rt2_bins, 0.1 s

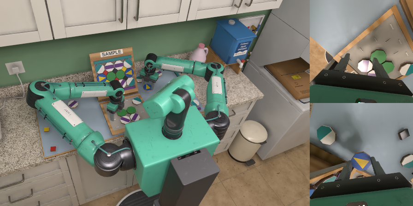R 645 -184 76, 1 0 -100, -74 -67 -1, 55. L 482 85 79, 1 0 -100, 65 -76 0, 68. Base. Camera -412 373 1207, 59 -35 -73, -41 -91 11

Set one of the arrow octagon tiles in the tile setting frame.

0 117 135 129 126 129 151 148 137 147 129 128 128 120 97 128 128 128
